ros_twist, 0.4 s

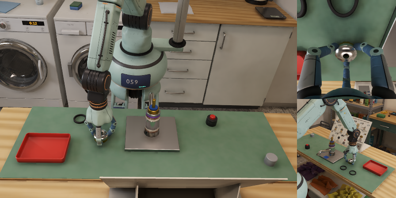R 464 -125 27, -1 0 -100, 50 87 0, 46, tips 0 -32 147, 26 15 147, -27 15 146. Base. Camera 1175 -7 764, -79 5 -62, 3 100 5

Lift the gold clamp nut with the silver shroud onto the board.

twist: {linear: {x: 0.000, y: 0.000, z: 0.000}, angular: {x: 0.00, y: 0.00, z: 0.00}}
gripper: {position: 0.062}
thumb: {thumb_x: 0.000, thumb_y: -0.024, thumb_z: 0.002}
index: {index_x: 0.025, index_y: 0.016, index_z: 0.002}
middle: {middle_x: -0.022, middle_y: 0.012, middle_z: 0.002}
cmd_vel: {linear: {x: 0.000, y: 0.000}, angular: {z: 0.000}}
